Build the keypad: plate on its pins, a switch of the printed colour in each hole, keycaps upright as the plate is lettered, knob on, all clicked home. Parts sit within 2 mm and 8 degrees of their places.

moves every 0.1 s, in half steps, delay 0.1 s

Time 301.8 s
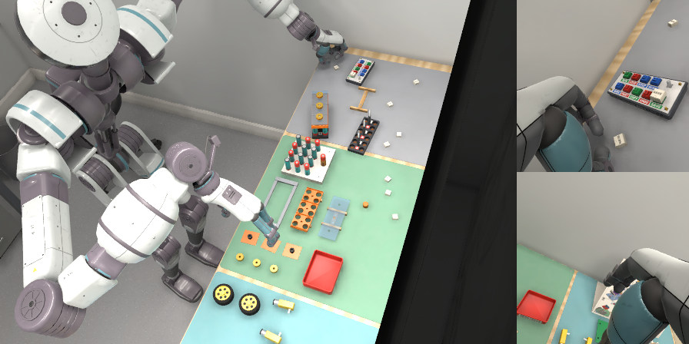C555 R454789408500600500585500448119t521486652i530630654m506630655e347769350 L520883642500600499413500451006t524461634i526423636m509446593e413757669

L512516487
L517524482502500500500
L517528484502498500500
L510526490
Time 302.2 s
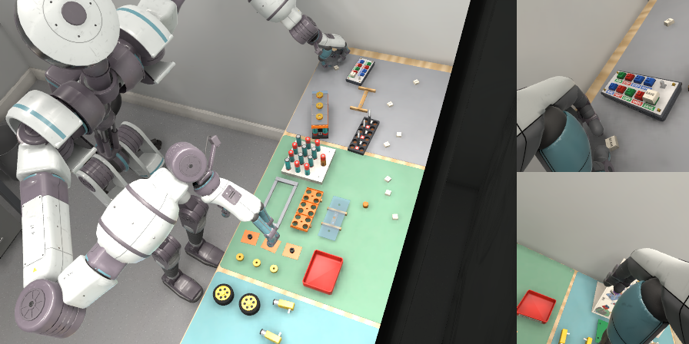C555 R454789408499600500585500448119t521486652i530630654m506630655e347769350 L522886639500600500413500451006t524461634i526423636m509446593e417758668

L503518495
L500508500
hold
hold
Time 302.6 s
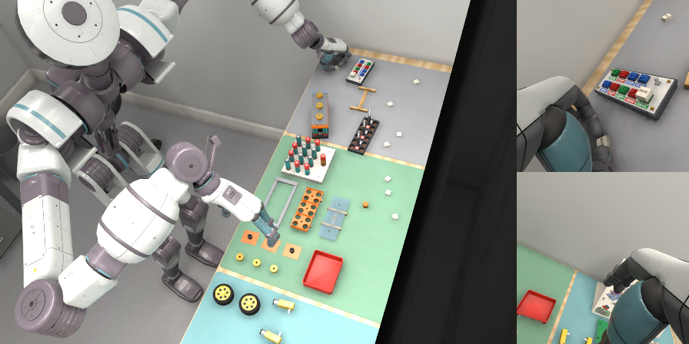C555 R454789408499600500585500448119t521486652i530630654m506630655e347769350 L523890639500600500413500450006t524461634i526423636m509446593e421760666

Lt500496500i500502500
L500502500t500493500i501505500
Li501505500
Li501505500
Lt500500499i500502499
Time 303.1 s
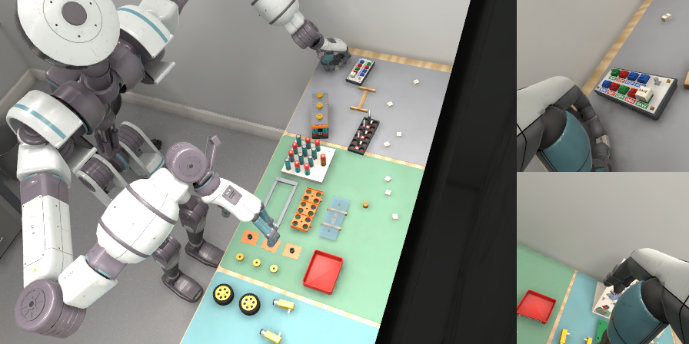C555 R454789408499600500585500448119t521486652i530630654m506630655e347769350 L523890638500600500413500450001t524457634i527425636m509446593e421760666

Lt501497497i501505497m500500497
Lt501494496i501507496m500501496
hold
Lt501492496i501507496m500500496
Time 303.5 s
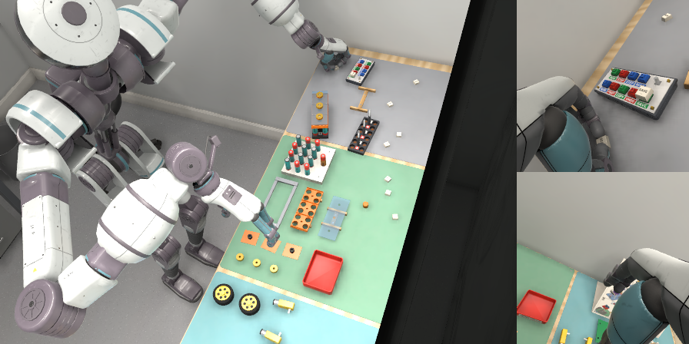C555 R454789408499600500585500448119t521486652i530630654m506630655e347769350 L523890639500600500413500450001t524458634i527426636m509446591e421760666

Lm500500496
Lm500500496
Lm500500496
hold
